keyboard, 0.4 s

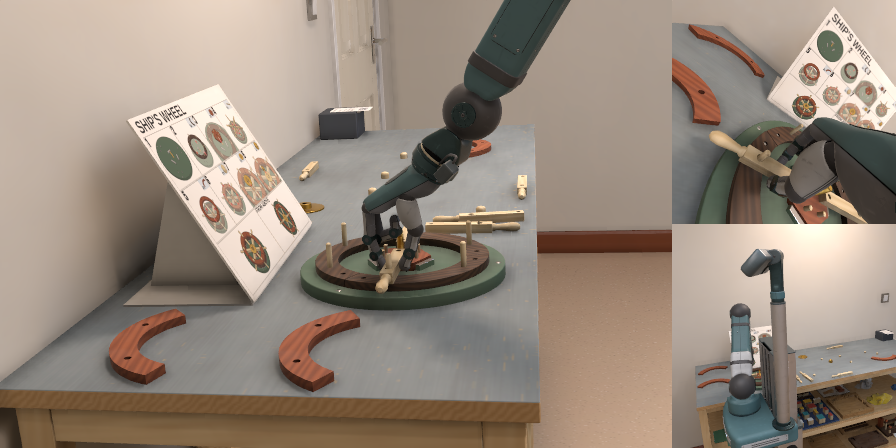R 52 371 1203, -1 100 1, -90 -2 43, 9, tips 15 30 124, 15 62 125, 7 45 62. Base. Camera 417, -2 25 97, 100 7 0

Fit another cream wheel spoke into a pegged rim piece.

> z9 thumb 0 -5 0 index 0 6 0 middle 0 -2 9
